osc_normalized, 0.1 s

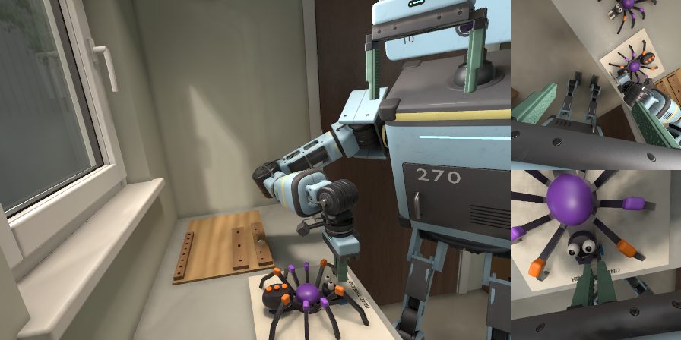R 354 -201 836, -1 1 -100, -66 -75 0, 7. L 431 -33 1271, 0 0 -100, 0 -100 0, 110. Base. Camera 888 70 1290, -69 -68 -27, -67 73 -12

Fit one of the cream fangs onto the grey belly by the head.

[-0.001, 0.000, -0.003, 0.000, 0.000, 0.000, 1.00, 0.000, 0.000, 0.000, 0.000, 0.000, 0.000, -1.00, 0.000, 0.000, 0.000]
